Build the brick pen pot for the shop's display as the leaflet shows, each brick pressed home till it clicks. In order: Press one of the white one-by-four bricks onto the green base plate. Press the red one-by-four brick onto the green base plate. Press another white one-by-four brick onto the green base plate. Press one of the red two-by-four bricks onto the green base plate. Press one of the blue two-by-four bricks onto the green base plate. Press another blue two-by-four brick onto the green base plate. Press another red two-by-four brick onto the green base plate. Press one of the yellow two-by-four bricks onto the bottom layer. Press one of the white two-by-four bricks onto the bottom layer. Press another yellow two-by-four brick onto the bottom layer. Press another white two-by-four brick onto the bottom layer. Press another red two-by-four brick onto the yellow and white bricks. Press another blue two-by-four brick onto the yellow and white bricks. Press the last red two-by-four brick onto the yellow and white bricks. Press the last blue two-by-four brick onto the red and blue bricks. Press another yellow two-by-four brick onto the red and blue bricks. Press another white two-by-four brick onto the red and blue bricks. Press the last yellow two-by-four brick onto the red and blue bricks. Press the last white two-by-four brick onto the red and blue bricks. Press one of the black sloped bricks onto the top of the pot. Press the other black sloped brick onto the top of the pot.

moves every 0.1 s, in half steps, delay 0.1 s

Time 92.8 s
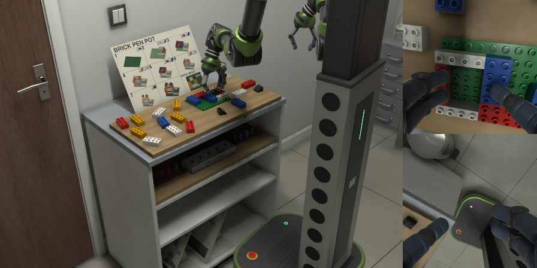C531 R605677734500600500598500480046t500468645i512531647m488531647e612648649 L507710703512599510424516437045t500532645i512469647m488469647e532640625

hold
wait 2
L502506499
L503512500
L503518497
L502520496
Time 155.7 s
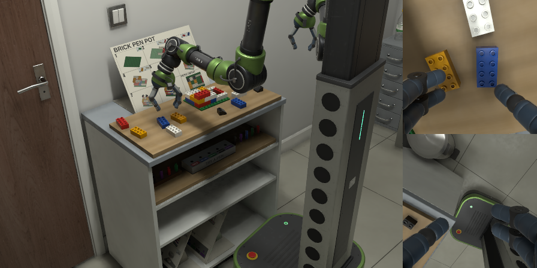C531 R604677734500600500598500480046t500468645i512531647m488531647e612648649 L456704652504600502408505462053t500536645i512466647m488466647e531648596

hold
L498498494498496501500
hold
L502500499
L500506500t500496500i500504500m500505500
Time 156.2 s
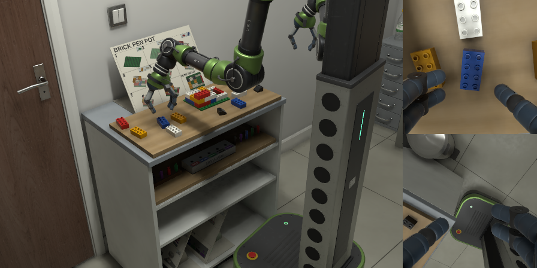C531 R605677734500600500598500480046t500468645i512531647m488531647e612648649 L454704650503600502410504457053t500536645i512466647m488466647e530648596

L500534500t500495500i500505500
L499564498t500495500i500505500m500505500
L500578497t500495500i500505500m500506500
L500572497t500495500i500505500m500506500
L502548499t500495500i500505500m500506500
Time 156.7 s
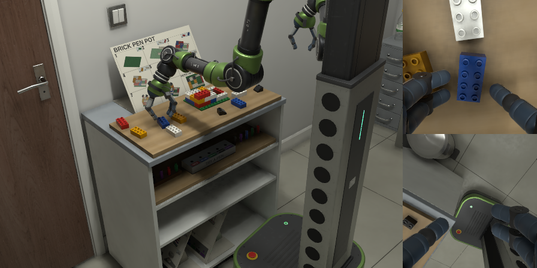C531 R604677734500600500598500480046t500468645i512531647m488531647e612648649 L454715650504600501410504457039t500529645i512472647m488473647e529648597

L502526499t500495500i500505500m500506500
Lt500495500i500505500m500506500
Lt500495500i500505500m500506500
Lt500500501i500505500m500501500
L502496499t500499500i500501500m500502499
L502478499t500486495i500509497m500512496
